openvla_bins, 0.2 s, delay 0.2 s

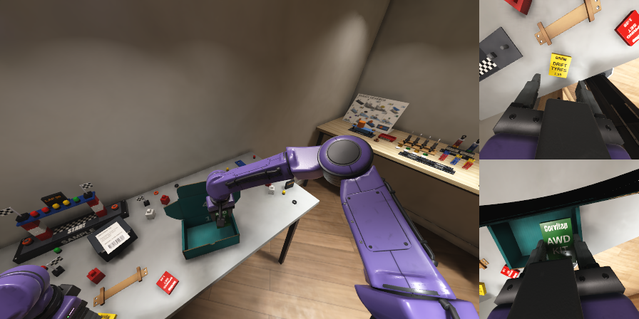R -73 225 648, -4 70 71, 96 -17 23, 54. L -409 413 405, 0 81 58, 100 3 -4, 71. Base. Camera 683, 0 -81 -58

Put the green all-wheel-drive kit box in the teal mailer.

128 128 128 128 128 128 135 128 128 128 128 128 128 194 128 128 128
